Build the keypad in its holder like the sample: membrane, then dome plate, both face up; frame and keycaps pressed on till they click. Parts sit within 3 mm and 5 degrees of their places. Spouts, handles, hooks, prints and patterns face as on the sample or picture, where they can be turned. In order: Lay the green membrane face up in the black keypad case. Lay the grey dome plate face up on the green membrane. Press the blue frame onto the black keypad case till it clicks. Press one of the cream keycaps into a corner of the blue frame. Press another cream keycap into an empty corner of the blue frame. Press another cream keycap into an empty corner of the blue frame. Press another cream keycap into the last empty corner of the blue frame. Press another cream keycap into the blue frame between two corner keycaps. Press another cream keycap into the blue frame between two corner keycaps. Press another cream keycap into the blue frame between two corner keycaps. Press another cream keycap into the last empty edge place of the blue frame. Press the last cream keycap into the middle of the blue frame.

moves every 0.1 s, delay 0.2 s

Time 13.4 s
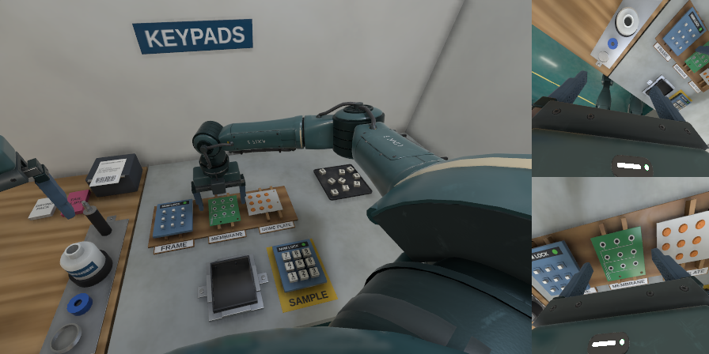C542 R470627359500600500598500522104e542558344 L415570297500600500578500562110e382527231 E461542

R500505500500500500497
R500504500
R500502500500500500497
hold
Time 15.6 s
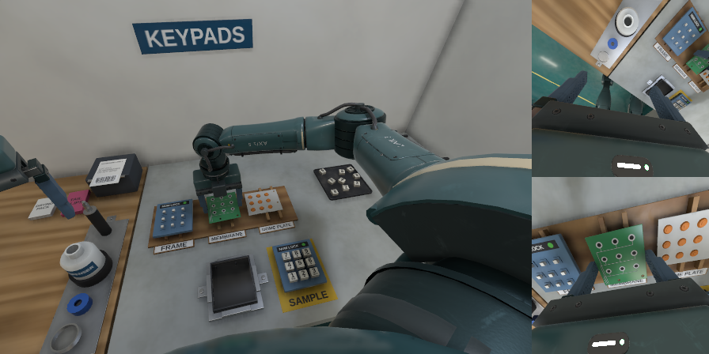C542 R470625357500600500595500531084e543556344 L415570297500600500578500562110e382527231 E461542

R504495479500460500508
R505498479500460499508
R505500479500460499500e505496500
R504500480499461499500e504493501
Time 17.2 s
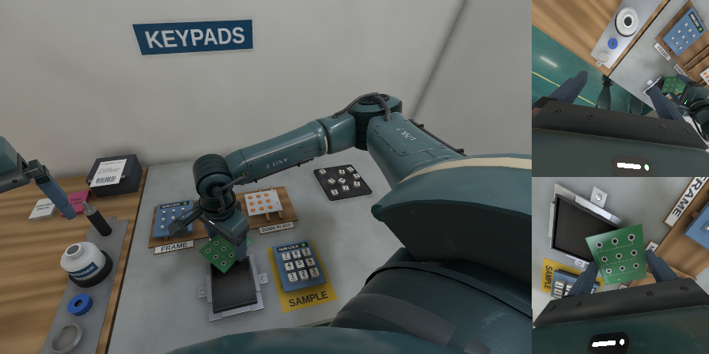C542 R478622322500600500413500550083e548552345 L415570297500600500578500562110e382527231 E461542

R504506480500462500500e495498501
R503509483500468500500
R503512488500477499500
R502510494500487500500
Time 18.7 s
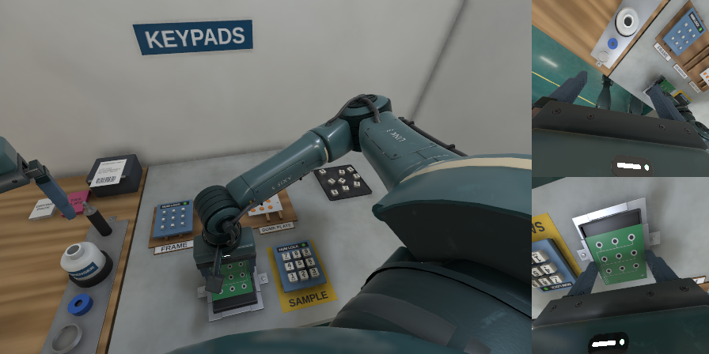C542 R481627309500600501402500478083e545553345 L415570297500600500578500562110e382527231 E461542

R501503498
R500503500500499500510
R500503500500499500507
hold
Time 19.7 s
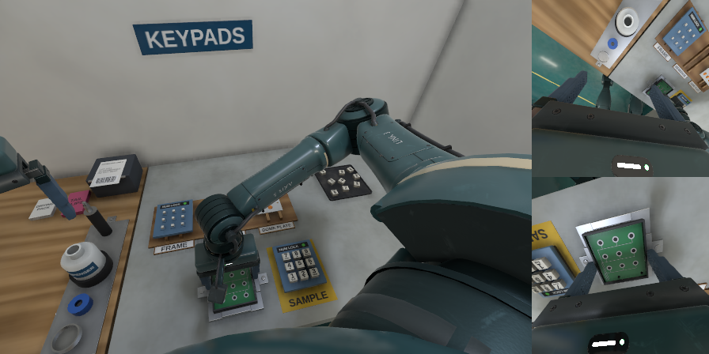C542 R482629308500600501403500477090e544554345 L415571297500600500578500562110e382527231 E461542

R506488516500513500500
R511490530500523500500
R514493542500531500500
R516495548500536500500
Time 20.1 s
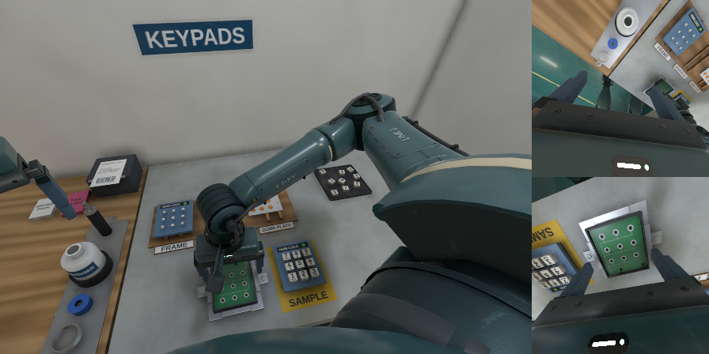C542 R483624313500600500400500490103e551551345 L415570297500600500578500562110e382527231 E461542

R517496550500538500500
R518498550500538500500
R518500551500538500500
R518501549501537500500
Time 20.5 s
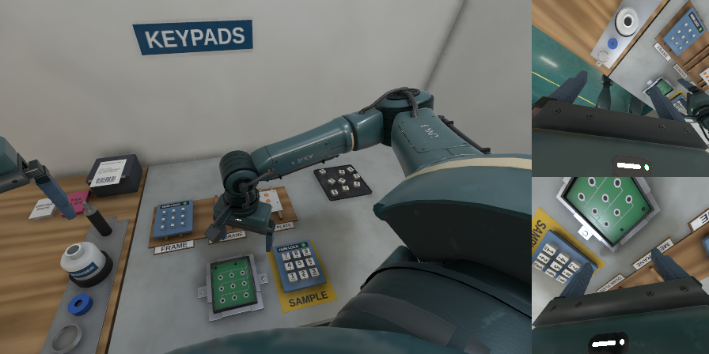C542 R490622333500600500409500542103e564549342 L415570297500600500578500562110e382527231 E461542

R517502549501537500500e510495497
R517504549501537500500
R516506546500535500500
R513509534500526500500
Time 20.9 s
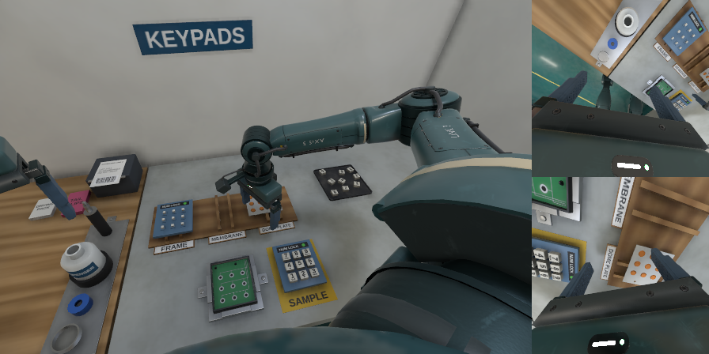C542 R496622351500600500440500580103e568548341 L415570297500600500578500562110e382527231 E461542

R508510523501517500500
R503507511501508500500
hold
R500500500
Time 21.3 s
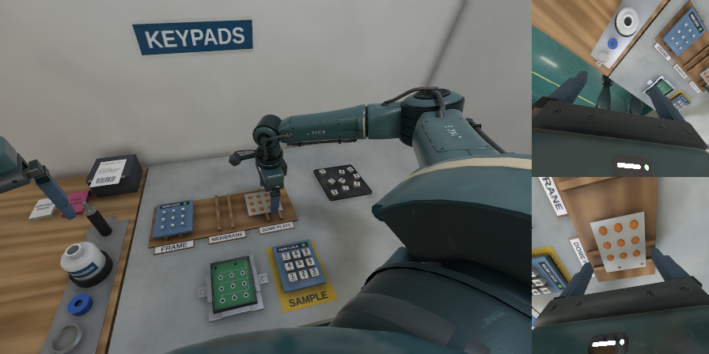C542 R502626367500600500477500597103e569549340 L415570297500600500578500562110e382527231 E461542

hold
R500501500500500500497
R500506499
R501510499
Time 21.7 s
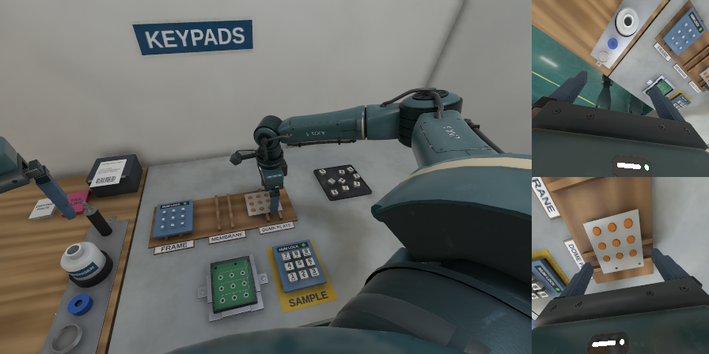C542 R502627367500600500478500598101e569549340 L415570297500600500578500562110e382527231 E461542

R501510499500500500497
R500507500
R500504500500500500497
hold
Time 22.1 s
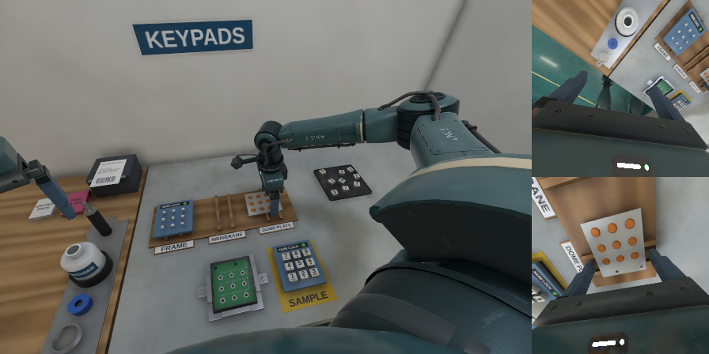C542 R502630367500600500478500598097e568550340 L415570297500600500578500562110e382527231 E461542

R500500500500500500497
hold
R499500500500500500497
hold
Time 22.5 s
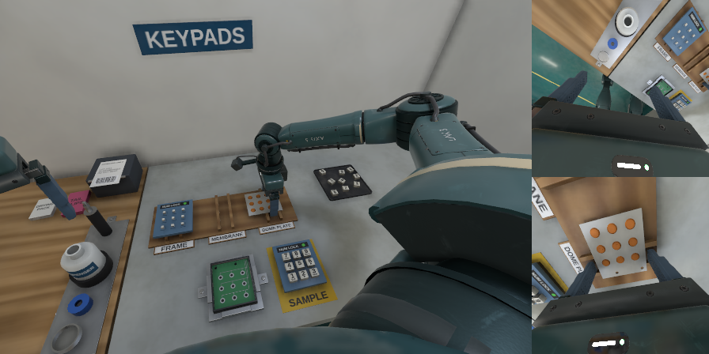C542 R502631367500600500478500598091e568551340 L415570297500600500578500562110e382527231 E461542

R500500500500500500497
hold
R500500500500500500497
hold
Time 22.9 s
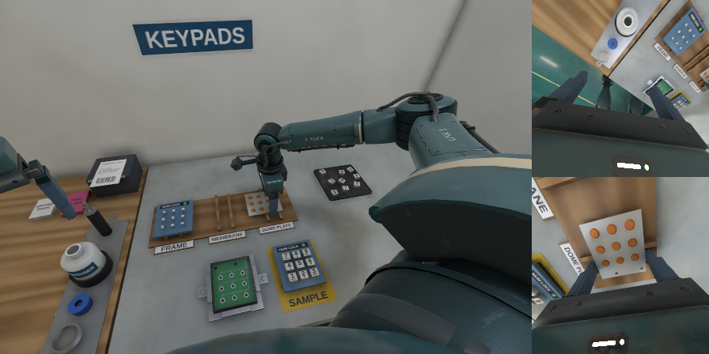C542 R502631367500600500478500598084e568551341 L415570297500600500578500562110e382527231 E461542

hold
R500499500
R500494500
R500488499500499501500
R498485494500494500500
R494486486500488500500
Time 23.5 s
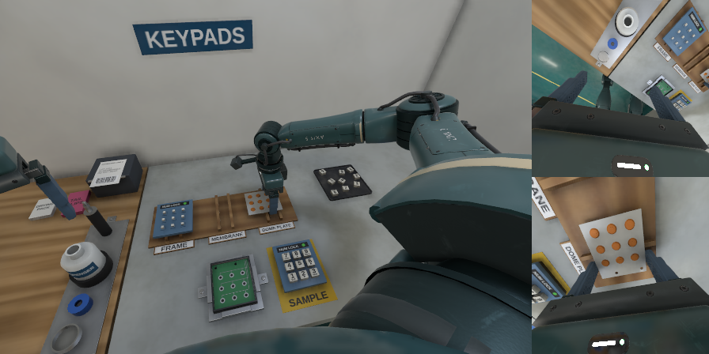C542 R502628367500600500478500597083e569550340 L415571297500600500578500562110e382527231 E461542

R488488474500478500500
R485491463500469500500
R482494457500464500500
R481496456500462499500e488497505
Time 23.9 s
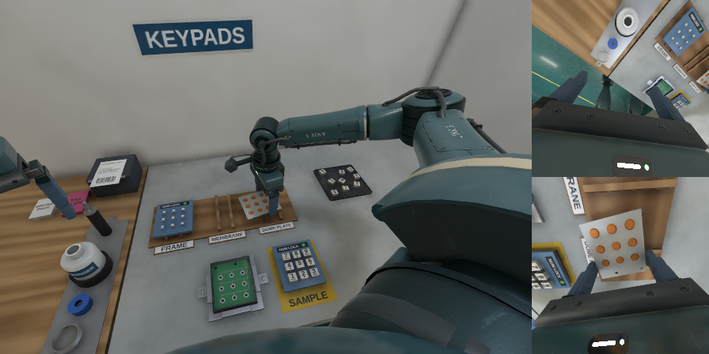C542 R499623359500600500455500589083e569549340 L415571297500600500578500562110e382527231 E461542

R481498455500462499500
R481499456500462500500
R481502456499463500500
R481503456499463500500
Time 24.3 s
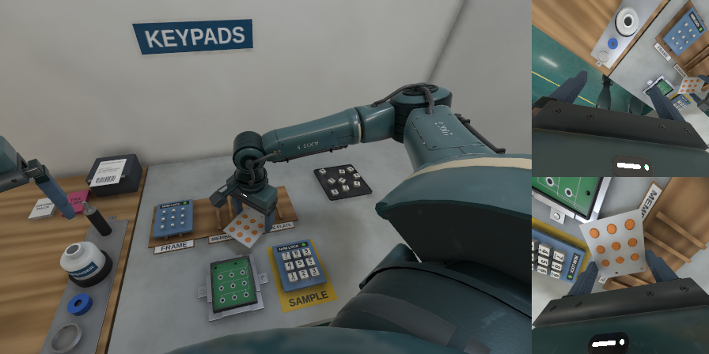C542 R491621340500600501415500552083e565548342 L415570297500600500578500562110e382527231 E461542

R482505457499464500500
R483507460500466500500
R487509469500474500500
R492510480500483500500
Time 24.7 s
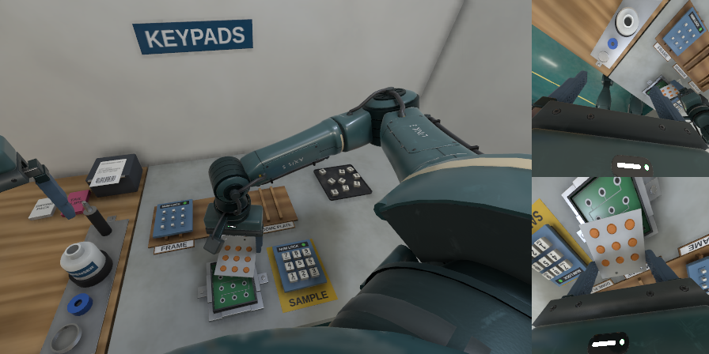C542 R482624320500600500400500494083e551551345 L415570297500600500578500562110e382527231 E461542

R496507490500492500500
hold
hold
hold
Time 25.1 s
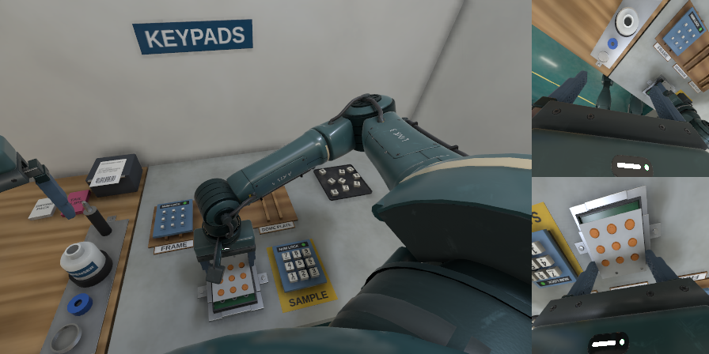C542 R480626314500600501402500478083e546553345 L415570297500600500578500562110e382527231 E461542

R501501497499500500500
R502502495
R501504495
R501505497
R500504499
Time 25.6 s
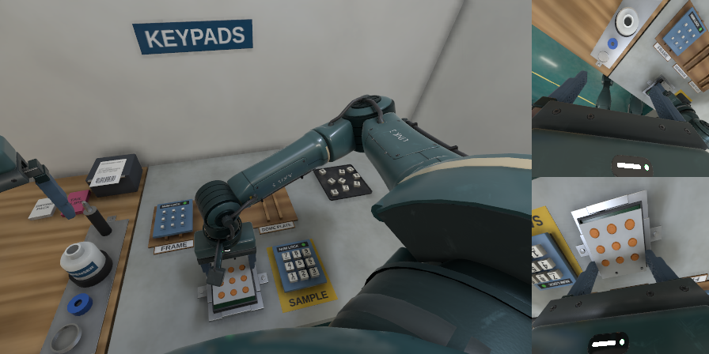C542 R480627313500600500402500478083e546553345 L415570297500600500578500562110e382527231 E461542

R500503500500500500507
R500502500
hold
hold
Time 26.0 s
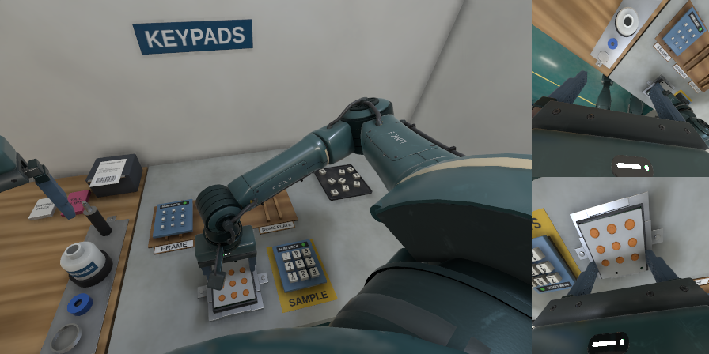C542 R481629312500600500402500478083e546554345 L415570297500600500578500562110e382527231 E461542

hold
R500501500
hold
hold
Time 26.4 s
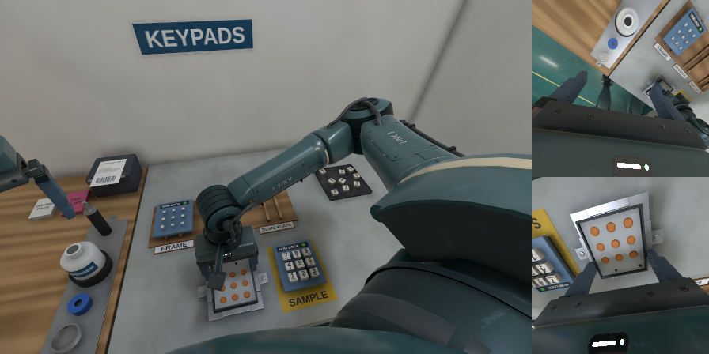C542 R481629312500600500402500478090e546554345 L415570297500600500578500562110e382527231 E461542

R500496500
R499491501500500500520
R493488506
R485487512e491490502
R473489523e483490502
R463492533
